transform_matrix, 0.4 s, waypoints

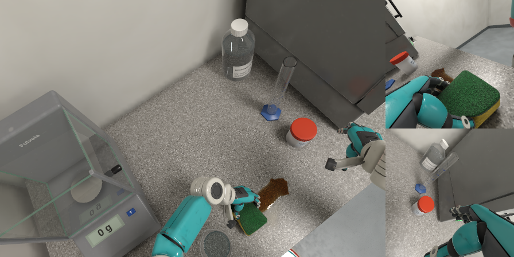R 379 63 217, 0 0 -100, 100 0 0, 63, tips 10 -8 81, 14 69 82, 3 70 83, -8 70 80, -19 69 68. L 248 221 29, -40 -25 -88, -61 79 6, 45, tips 12 2 82, 14 -54 83, 2 -53 83, -9 -50 80, -19 -50 72. Camera 186 273 697, 37 19 -91, 18 -97 -13
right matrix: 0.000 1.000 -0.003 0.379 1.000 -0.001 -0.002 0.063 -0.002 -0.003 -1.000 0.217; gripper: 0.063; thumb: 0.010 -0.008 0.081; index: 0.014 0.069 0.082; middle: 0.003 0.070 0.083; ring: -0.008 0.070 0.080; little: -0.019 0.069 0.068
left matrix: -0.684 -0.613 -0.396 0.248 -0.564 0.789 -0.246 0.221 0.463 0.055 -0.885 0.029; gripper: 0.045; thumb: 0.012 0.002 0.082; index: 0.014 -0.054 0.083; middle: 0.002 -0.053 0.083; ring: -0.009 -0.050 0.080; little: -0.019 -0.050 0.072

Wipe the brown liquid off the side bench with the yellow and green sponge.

right matrix: 0.001 1.000 -0.002 0.379 1.000 -0.001 -0.001 0.063 -0.001 -0.002 -1.000 0.217
left matrix: -0.684 -0.611 -0.397 0.247 -0.564 0.789 -0.243 0.221 0.462 0.058 -0.885 0.019; gripper: 0.029; thumb: 0.010 -0.003 0.082; index: 0.014 -0.051 0.083; middle: 0.003 -0.051 0.082; ring: -0.009 -0.047 0.080; little: -0.019 -0.049 0.072
